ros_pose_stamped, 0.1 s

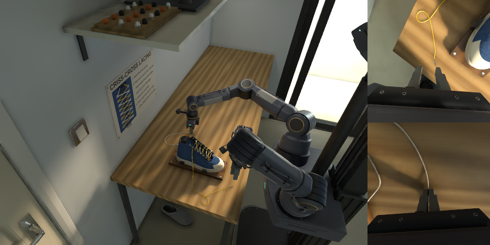R 624 -261 20, 0 0 -100, 7 -100 0, 3. L 329 59 102, 2 28 -96, 41 -88 -25, 30. Base. Camera 363 818 1047, 21 -73 -65, -96 -28 0
right_pose: {position: {x: 0.6241, y: -0.2615, z: 0.0198}, orientation: {x: -0.999, y: -0.036, z: 0.001, w: 0.000}}
right_gripper: {position: 0.0026}
left_pose: {position: {x: 0.3289, y: 0.0586, z: 0.1019}, orientation: {x: -0.968, y: -0.204, z: -0.041, w: 0.138}}
left_gripper: {position: 0.0304}
base: {forward: 0.0000, left: 0.0000, turn_left: 0.000}

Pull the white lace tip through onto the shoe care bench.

right_pose: {position: {x: 0.6220, y: -0.2589, z: 0.0478}, orientation: {x: -1.000, y: -0.019, z: -0.001, w: 0.006}}
right_gripper: {position: 0.0033}
left_pose: {position: {x: 0.3471, y: 0.0666, z: 0.1045}, orientation: {x: -0.980, y: -0.152, z: -0.036, w: 0.122}}
